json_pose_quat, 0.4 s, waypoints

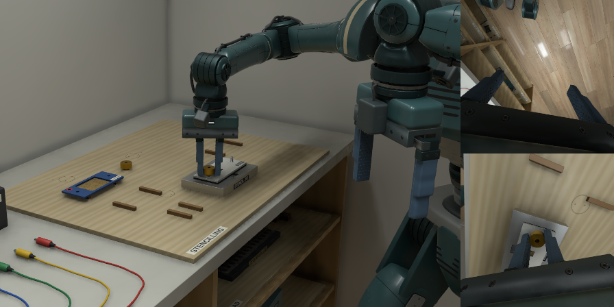R 353 -356 54, 0 -1 -100, 95 -32 1, 24. L 341 238 245, 0 0 -100, 0 100 0, 110. Base. Camera 819 887 567, -36 -87 -34, -93 37 2
{"right": {"position": [0.353, -0.356, 0.054], "rotation": [0.005, 0.813, 0.583, -0.001], "gripper": 0.024}, "left": {"position": [0.341, 0.238, 0.245], "rotation": [0.000, 0.001, -1.000, 0.000], "gripper": 0.110}, "base": [0.000, 0.000, 0.000]}

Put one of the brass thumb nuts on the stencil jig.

{"right": {"position": [0.352, -0.356, 0.054], "rotation": [0.004, 0.723, 0.691, -0.001], "gripper": 0.039}, "left": {"position": [0.342, 0.238, 0.245]}}
